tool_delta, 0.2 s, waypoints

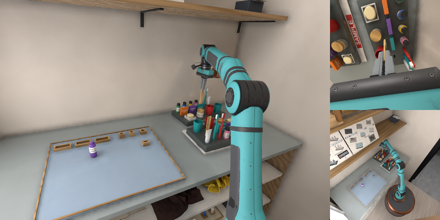R 267 334 1106, 0 100 0, -49 0 87, 3. Camera 557, 2 42 91, 100 -5 0

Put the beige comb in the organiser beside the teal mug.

R431516510500500500497
